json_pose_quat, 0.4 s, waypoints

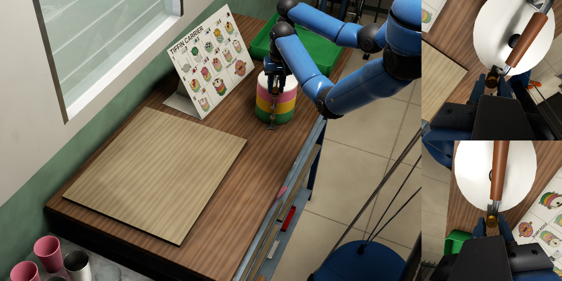R 663 -140 1038, 0 0 -100, 68 73 0, 30. L 568 13 1037, 0 0 -100, -68 -73 0, 30. Base. Camera -257 1217 2122, 50 -53 -68, -72 -69 0
{"right": {"position": [0.663, -0.140, 1.038], "rotation": [0.001, -0.366, -0.931, 0.001], "gripper": 0.030}, "left": {"position": [0.568, 0.013, 1.037], "rotation": [0.001, -0.931, 0.366, 0.002], "gripper": 0.030}, "base": [0.000, 0.000, 0.000]}

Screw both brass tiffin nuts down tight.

{"right": {"position": [0.663, -0.140, 1.037], "rotation": [0.001, -0.116, -0.993, 0.001], "gripper": 0.021}, "left": {"rotation": [0.001, -0.993, 0.114, 0.002], "gripper": 0.021}}
